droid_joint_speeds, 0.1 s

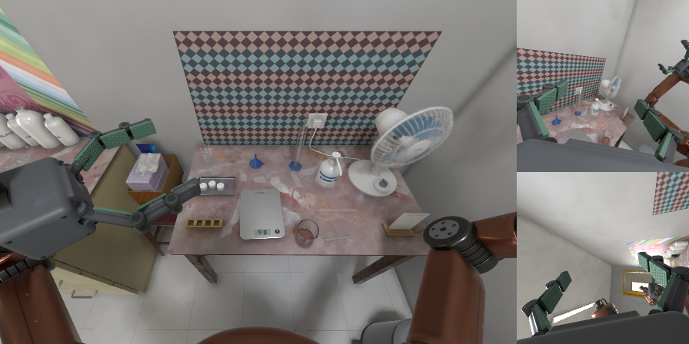R joints 82 52 53 103 -87 92 89, 442 -362 678, 55 74 39, 31 26 -92, 138. L joints 75 66 19 127 -88 76 26, 475 127 534, 64 -77 -7, -77 -64 -4, 138. Torso joints 164. Camera 263 0 749, 63 0 -78, 0 -100 0

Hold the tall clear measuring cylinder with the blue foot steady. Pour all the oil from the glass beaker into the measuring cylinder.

[-0.30, 0.53, -0.65, 0.05, 0.19, -0.05, -0.79, 0.00, 0.00, 0.00, 0.00, 0.00, 0.00, 0.00, 0.00, 0.00, 0.001]
